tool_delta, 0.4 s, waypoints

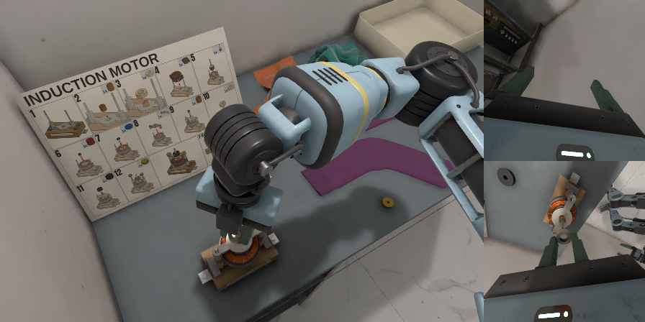R -9 505 187, -5 99 -13, 93 0 -36, 26. L 169 856 -397, -60 76 25, -33 6 -94, 110. Base. Camera 1507, 0 84 54, 100 0 0

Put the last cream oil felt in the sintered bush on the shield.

R517499534500500500499 L500500500 B500500500
